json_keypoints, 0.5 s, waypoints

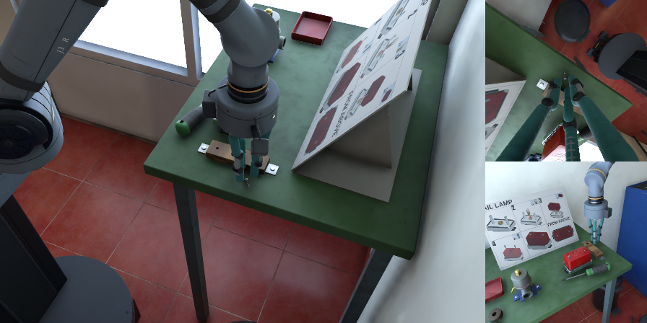R 476 249 30, 0 -1 -100, -24 -97 1, 19. Camera 660 -262 706, -22 60 -77, 93 36 1
{"arm": {"points": [476.5, 249.2, 150.4, 481.0, 267.6, 30.3, 471.4, 229.4, 30.5]}}

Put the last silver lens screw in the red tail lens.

{"arm": {"points": [476.1, 249.4, 131.8, 479.8, 268.0, 11.7, 472.0, 229.4, 12.0]}}
